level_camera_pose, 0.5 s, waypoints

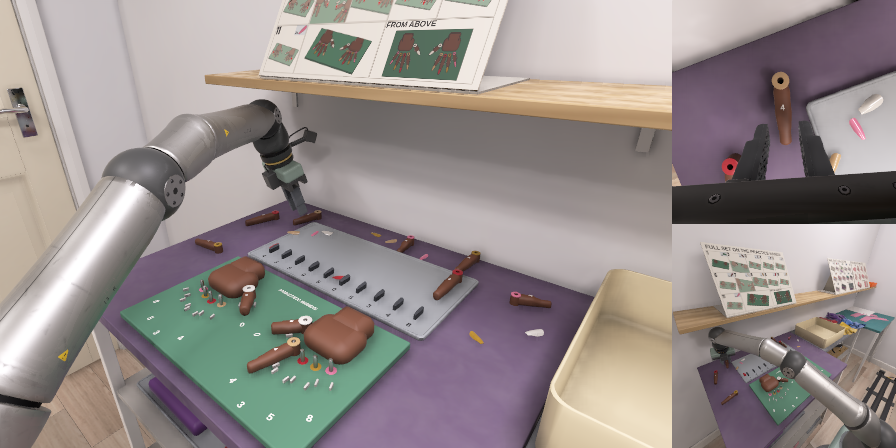R -98 370 897, 25 95 17, 56 0 -83, 27. Base. Camera 414, -1 42 91, 100 2 0
R476593474525595517556500417027 B500500500

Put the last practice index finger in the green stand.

R477599476
